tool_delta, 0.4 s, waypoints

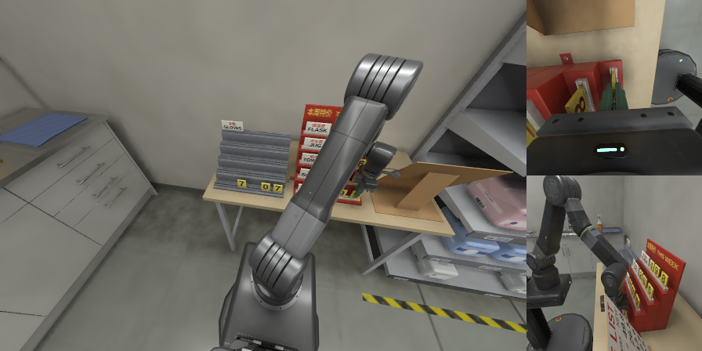R 426 633 488, 0 100 0, -17 0 -98, 4. Base. Camera 702, 0 73 69, 100 0 0

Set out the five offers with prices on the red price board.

R500500493500500500514 B500500500
